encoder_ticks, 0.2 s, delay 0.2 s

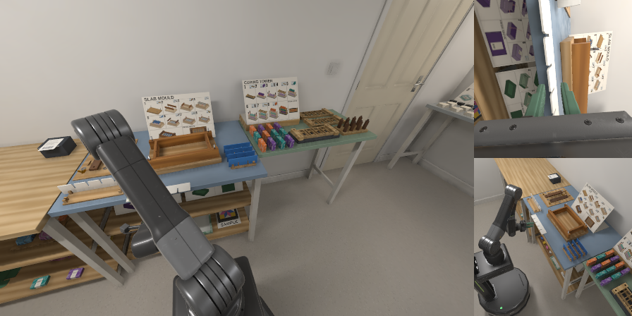R joints -33 61 131 -148 86 97, 470 191 869, 97 0 -23, 23 -1 97, 24. Torso joints 437. Base. Camera -86 -21 1490, 76 -21 -62, -26 -97 0
1671,2739,3534,369,3030,3146,24,437,0,0,2048

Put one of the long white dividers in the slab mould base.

1655,2877,3496,417,3248,3208,24,437,0,0,2048
